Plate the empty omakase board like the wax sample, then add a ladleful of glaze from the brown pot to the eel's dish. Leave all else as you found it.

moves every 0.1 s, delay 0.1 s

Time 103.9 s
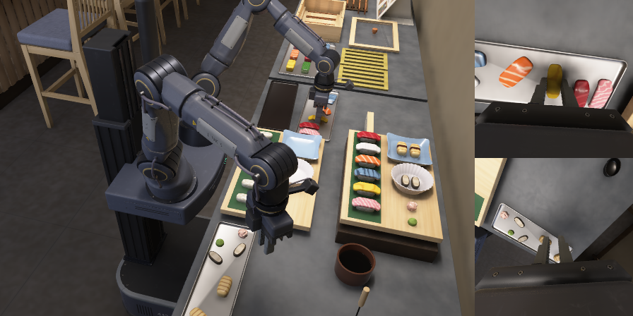C540 R521682393501600500544500410016e463613446 L578723570500600500477500403025e519624602

hold
L499486500
L498472498
L492459488
L485457478
L477463466
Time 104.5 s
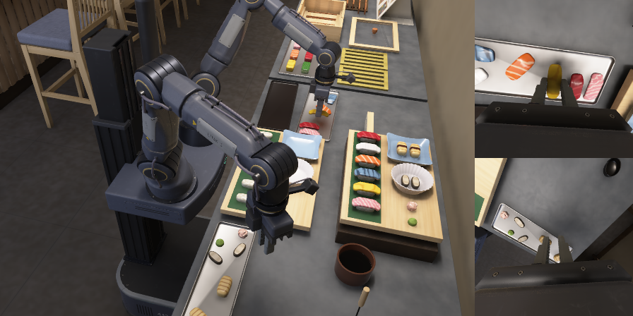C540 R521682393500600500544500410016e463613446 L577713569500600500477500403024e514621602

L471474458
L467485453
L467492452e499497491
L467497452e504499490
L466500451e507499486
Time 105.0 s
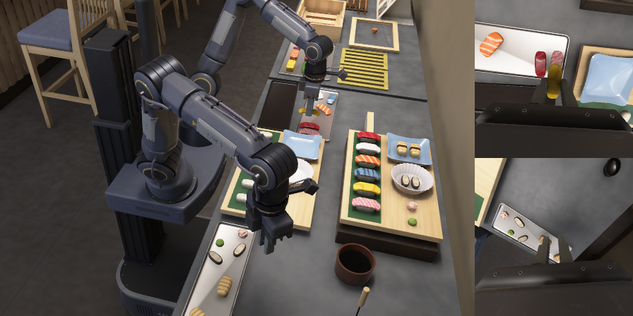C540 R521682393501600500544500410016e464613446 L564701548500600500477500403025e508617597

L466500451e509499483
L466499451
L466499451
L467500451
L467500450
